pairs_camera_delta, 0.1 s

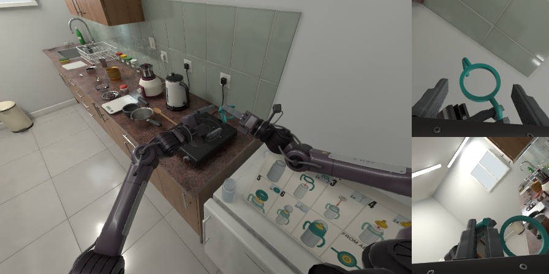R 71 -102 586, -79 -56 27, 30 4 95, 9. L 34 -68 630, 75 -44 49, -32 -89 -32, 84. Base. Camera 699, 0 -73 -68

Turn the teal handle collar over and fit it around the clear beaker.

R: position x=+0 y=+0 z=+0 grip=-9 | L: position x=+18 y=-10 z=+11 rotation rx=+0.0 ry=+0.8 rz=-1.2
